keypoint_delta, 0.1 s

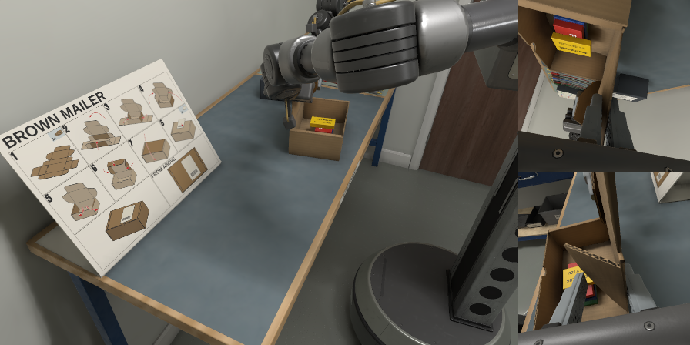R 147 431 1004, -23 57 -79, -96 0 28, 43. L 92 408 870, 23 58 78, -96 0 29, 7. Base. Camera 566, -1 60 80, 100 1 0

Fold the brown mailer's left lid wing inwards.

R511492507513500496486500504 L501500500503500497490500502 B500500500
